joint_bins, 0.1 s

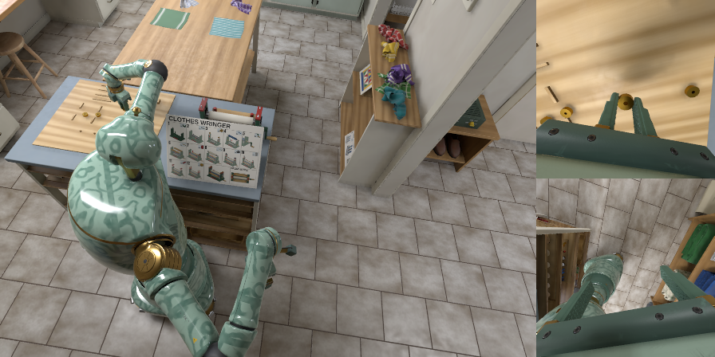R joints 122 76 -91 128 158 -133 103, 341 -331 273, 1 -1 -100, 0 -100 1, 110. L joints 116 55 99 89 -81 -76 -87, 23 705 78, -1 0 -100, 53 -85 -1, 24. Torso joints 335. Base. Camera 188 -564 1219, 27 47 -84, 92 -37 9

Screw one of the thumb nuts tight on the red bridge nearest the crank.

128 128 128 128 128 128 128 255 130 116 125 133 127 124 136 2 128 128 128 128
